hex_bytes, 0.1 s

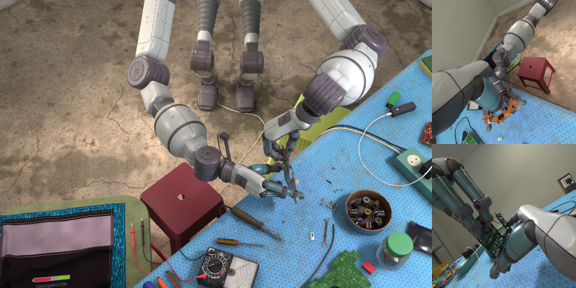R 218 1293 756, 96 23 14, 22 -36 -91, 85, tips 21 -14 152, 22 129 153, 8 54 92. L 192 1222 808, 16 98 -14, 99 -15 7, 0, tips 21 -46 153, 29 -65 155, 6 -60 151. Camera 1397, 0 83 56, 100 0 0

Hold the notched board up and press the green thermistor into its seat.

80B8057FD800800800493800800800800800800800800800800800800800800800FFF800800800800800800800800800
